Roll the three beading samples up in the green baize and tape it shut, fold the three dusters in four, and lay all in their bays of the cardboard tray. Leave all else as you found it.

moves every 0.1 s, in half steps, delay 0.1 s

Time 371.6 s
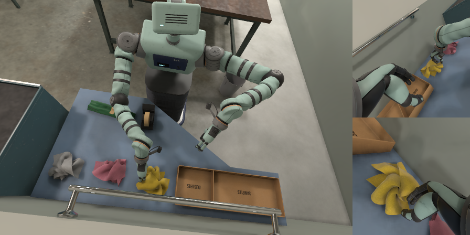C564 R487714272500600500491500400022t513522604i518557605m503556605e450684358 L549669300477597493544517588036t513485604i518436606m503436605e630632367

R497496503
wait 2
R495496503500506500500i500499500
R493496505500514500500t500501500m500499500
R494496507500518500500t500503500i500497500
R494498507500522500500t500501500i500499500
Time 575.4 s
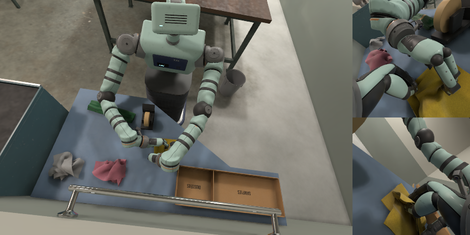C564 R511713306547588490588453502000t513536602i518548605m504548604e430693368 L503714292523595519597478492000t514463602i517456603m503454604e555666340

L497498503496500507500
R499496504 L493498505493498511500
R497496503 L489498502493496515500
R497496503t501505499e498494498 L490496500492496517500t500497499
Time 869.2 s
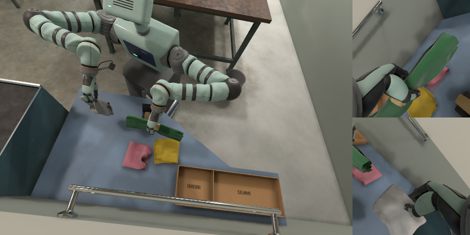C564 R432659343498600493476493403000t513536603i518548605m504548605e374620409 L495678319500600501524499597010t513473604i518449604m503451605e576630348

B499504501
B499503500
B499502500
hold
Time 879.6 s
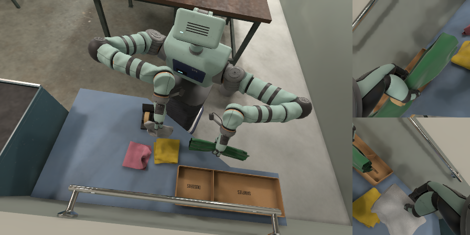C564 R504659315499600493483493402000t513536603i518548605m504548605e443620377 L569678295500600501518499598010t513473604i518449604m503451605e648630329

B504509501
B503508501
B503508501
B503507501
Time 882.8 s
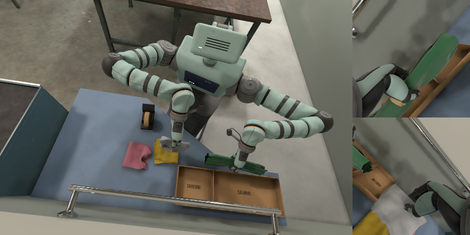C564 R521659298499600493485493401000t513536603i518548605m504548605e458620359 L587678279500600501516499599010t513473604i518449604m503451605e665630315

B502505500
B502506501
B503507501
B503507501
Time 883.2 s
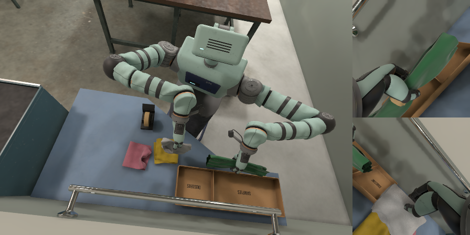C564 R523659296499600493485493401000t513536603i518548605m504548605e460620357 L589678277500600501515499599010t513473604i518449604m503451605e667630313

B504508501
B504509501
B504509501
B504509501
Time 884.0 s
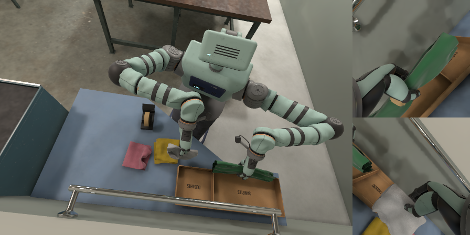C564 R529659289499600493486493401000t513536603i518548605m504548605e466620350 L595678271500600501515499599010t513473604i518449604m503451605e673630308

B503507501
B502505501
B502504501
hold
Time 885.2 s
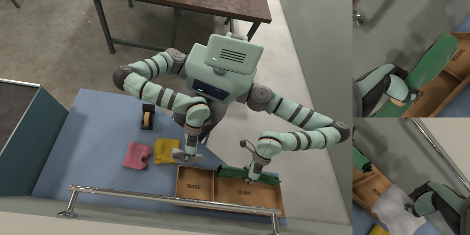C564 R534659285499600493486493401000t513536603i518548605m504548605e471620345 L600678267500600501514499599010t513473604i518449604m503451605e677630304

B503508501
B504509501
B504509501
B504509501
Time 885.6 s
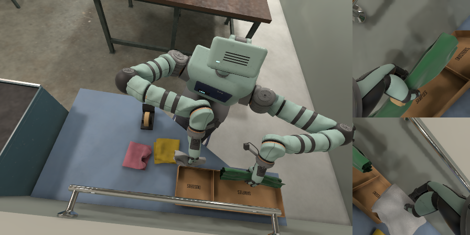C564 R537659282499600493487493401000t513536603i518548605m504548605e474620341 L603678264500600501514499599010t513473604i518449604m503451605e680630301

B504509501
B504509501
B503508501
B503507501
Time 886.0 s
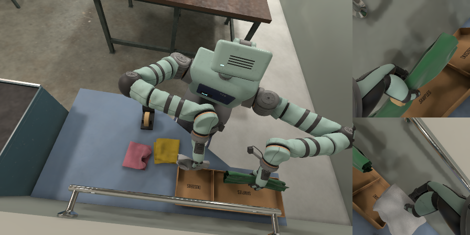C564 R541659278499600493487493401000t513536603i518548605m504548605e477620338 L606678261500600501514499599010t513473604i518449604m503451605e684630298

B503507501
B502506501
B502504501
hold
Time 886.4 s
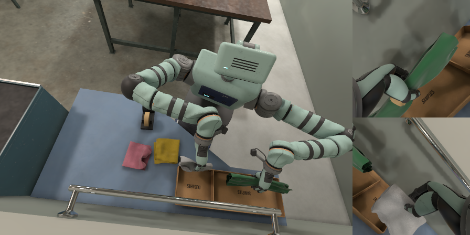C564 R543659276499600493487493401000t513536603i518548605m504548605e479620335 L609678258500600501513499599010t513473604i518449604m503451605e686630296

hold
B500501500
B501503500
B502504500
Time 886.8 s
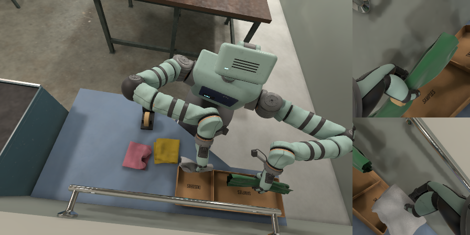C564 R544659275499600493487493401000t513536603i518548605m504548605e480620335 L610678258500600501513499599010t513473604i518449604m503451605e687630296

B502505501
B503507501
B504508501
B504508501
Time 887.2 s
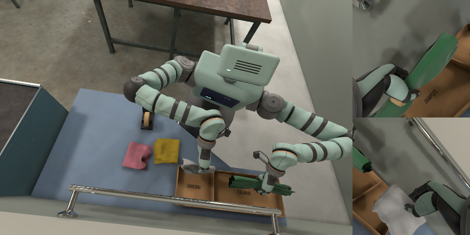C564 R546659273499600493487493401000t513536603i518548605m504548605e482620333 L612678256500600501513499599010t513473604i518449604m503451605e689630294

B504509501
B504509501
B503508501
B503507501
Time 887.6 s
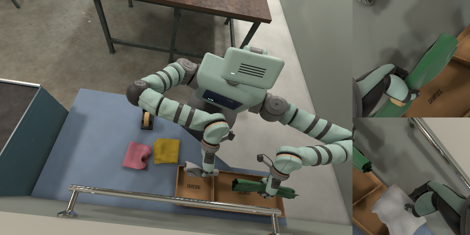C564 R549659270499600493488493401000t513536603i518548605m504548605e485620329 L615678253500600501513499599010t513473604i518449604m503451605e692630291

B502506501
B502504501
B501502500
hold
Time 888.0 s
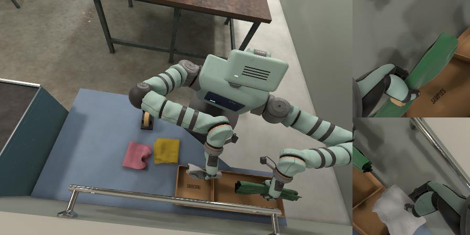C564 R552659268499600493488493401000t513536603i518548605m504548605e487620327 L618678251500600501512499599010t513473604i518449604m503451605e694630290

hold
hold
hold
hold
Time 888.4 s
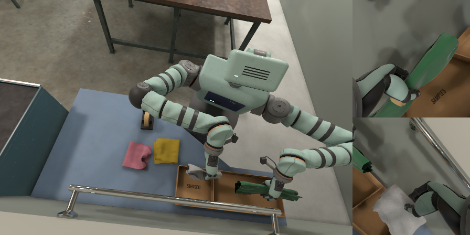C564 R552659268499600493488493401000t513536603i518548605m504548605e487620327 L618678251500600501512499599010t513473604i518449604m503451605e694630290

hold
hold
hold
hold
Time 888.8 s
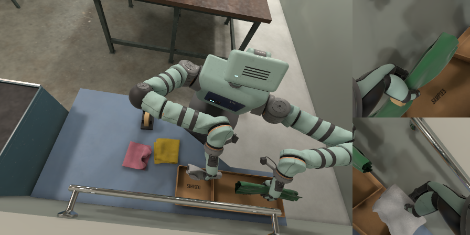C564 R552659268499600493488493401000t513536603i518548605m504548605e487620327 L618678251500600501512499599010t513473604i518449604m503451605e694630290

R498510498 L498510502
R500524492502500500500 L494526499
R501536488504500499500 L493540496
R499542485504500499500 L491548494
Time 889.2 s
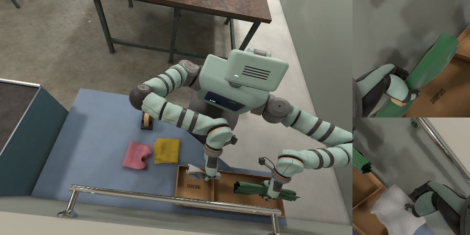C564 R552662267499600494488494401000t513536603i518548605m504548605e487622326 L617681251500600501512499599010t513473604i518449604m503451605e694631289

R499542487504500499500 L493548496
R500540490506500499500 L494546499
R499538496506500499500 L498542500498500500500
R500534500506500499500 L498540500
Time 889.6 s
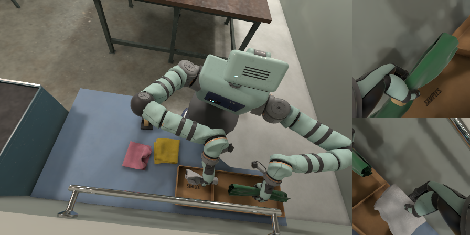C564 R552672263500600499488499401000t513536603i518548605m504548605e488628322 L616693249500600501512499599010t513473604i518449604m503451605e692636285

R500530502507500497500 L498538500
R500528502507500497500 L498538500
R499526504508500500500 L498534502
R499524504508500500500 L500530502
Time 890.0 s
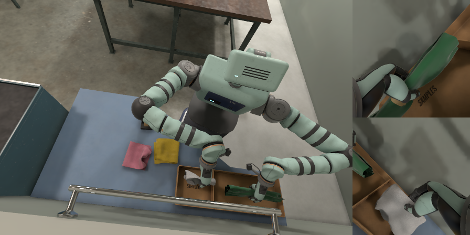C564 R552680263501600504488504401000t513536603i518548605m504548605e488633321 L616702248500600500512500599010t513473604i518449604m503451605e691641283

R499522504509500498500 L500526502
R499518506509500498500 L499522504
R500514508508500500500 L499520504
R501514513508500500500 L500518502
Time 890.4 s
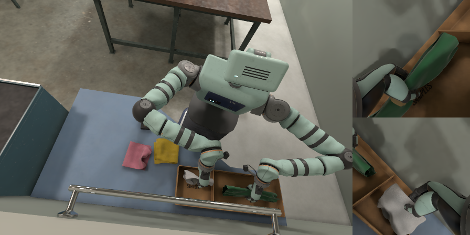C564 R552685264502599511488511401000t513536603i518548605m504548605e489636320 L616709248500600500513500599010t513473604i518449604m503451605e690644281

R500512516509500498500 L500516502
R500510518509500498500 L500512502
R500508516508500500500 L500508502
R500504510
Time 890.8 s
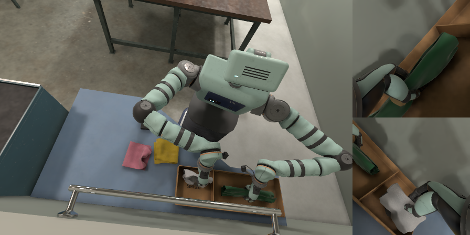C564 R552689267502598518488518402000t513535603i518548605m504548605e489637320 L616714248500600500512500599010t513473604i518449604m503451605e690647281

R501498506502500500500 L499498504
hold
hold
hold
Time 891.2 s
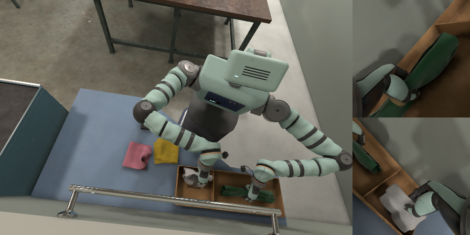C564 R553689268502598520488521403000t513535603i518548605m504548605e489637319 L616715248500600500512500599010t513473604i518449604m503451605e690647281

hold
R497494503
R499488504 L500496502
R499482504
R499480504
R499480504 Lt501493498i499504499m500502499
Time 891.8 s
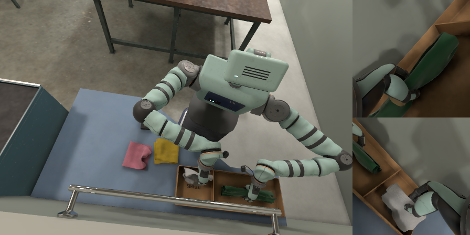C564 R553688268502598520488521403000t513535603i518548605m504548605e489635320 L616715248500600500512500599010t513473604i518449604m503451605e690647281

R499480504 Lt500499500i500499501m500497500
R499480506 Lt500503500i500496501m500494500
R501482506
R501484506 Lt500506500i500494500m500493500
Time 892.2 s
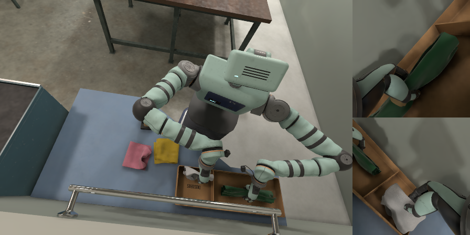C564 R552684269502598520488521403000t513535603i518548605m504548605e489633320 L616715248500600500512500599014t513474604i518447606m503448605e690647281

R499484506 Lt500504500i500496499m500497500
R498486508 Lt500507500i500494500m500495500
R500488508 Lt500503500i500498500m500498500
R500488508 Lt500505500i500496500m500495500
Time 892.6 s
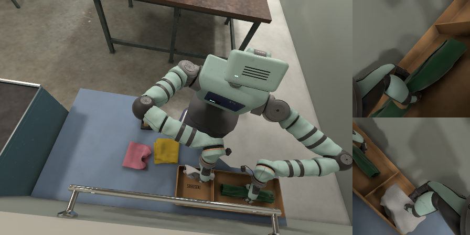C564 R553681269502598520488520403000t513535603i518548605m504548605e489631321 L616715248500600500512500599026t513480604i518441605m503442605e690647281

R500488508 Lt500502500i500498500m500497500
R500490510 Lt500505500i500495500m500494500
R499492512 Lt500502500i500498500m500498500
R500492516 Lt500506500i500494500m500494500
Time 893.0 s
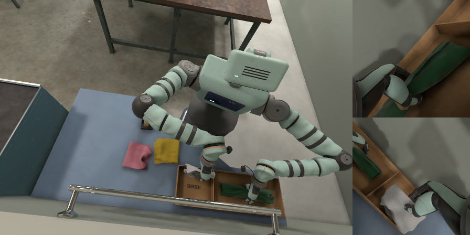C564 R553679271502598520488520403000t513535603i518548605m504548605e489629322 L616715248500600500512500599035t512484604i518437605m503437605e690647281

R501494521 Lt500502500i500498500m500498500
R501494523 Lt500506500i500494500m500494500
R503494525 Lt500502500i500498500m500498500
R503494525 Lt500507500i500493500m500494500
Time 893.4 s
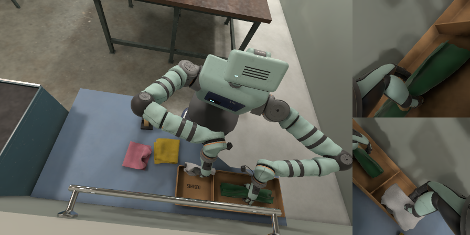C564 R553679275502598520488520403000t513535603i518548605m504548605e488628323 L616715248500600500512500599044t512489604i518433605m503432605e690647281

R502494527 L500494502t500502500i500498500m500498500
R502494529 Lt500507500i500494500m500494500
R501496531 L498492502t500502500i500498500m500498500
R502502535 L498480502t500507500i500493500m500493500
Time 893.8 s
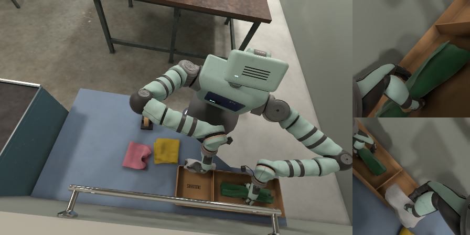C564 R554678280502598520488520403000t513535603i518548605m504548605e487626324 L616714248500600500512500599054t512494604i518427605m503427605e690647281

R503508540 L499466504t500502500i500498500m500498500
R503512540e491510502 L501452504t500507500i500493500m500493500
R504516536 L499442504500498500500t500503500i500498500m501497500
R503516523 L499442506t501504500i500496500m501495500
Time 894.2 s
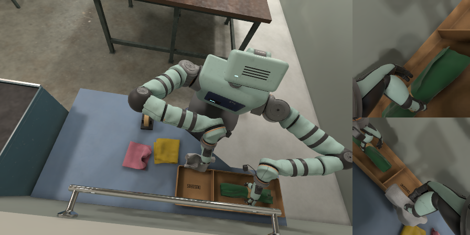C564 R555680288502598520488520403000t513535603i518548605m504548605e486625326 L616708248500600500512500599065t512500604i518422606m503422605e691644282

R499516512 L501444506
R499516506 L500446510t500502500m500498500
R499514504 L500444516t500501500
R499514504 L501444521
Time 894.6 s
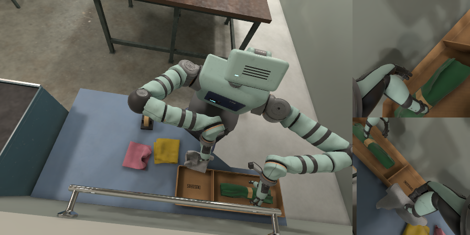C564 R555685291502598520488521403000t513535603i518547605m504548605e485627325 L616696250500600500512500599073t513504604i518418606m504417605e692638284

R499514504 L501446521
R500510502 L502458519
R500504502 L501470515
R500502502 L500484508
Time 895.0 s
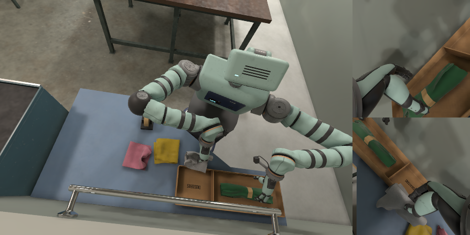C564 R555688291502598520488521403000t513535603i518547605m504548605e485629324 L616685254500600500512500599074t513504604i518418606m504417605e693633287

L499492504
hold
hold
R499496504
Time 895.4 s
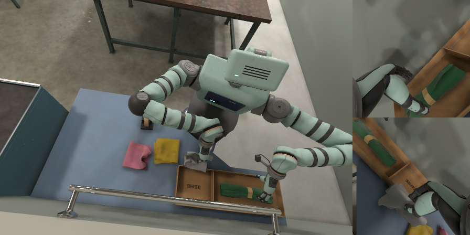C564 R555689291502598521488521403000t513535603i518547605m504548605e485630324 L616683254500600500512500599074t513504604i518418606m504417605e694632288

hold
hold
hold
hold
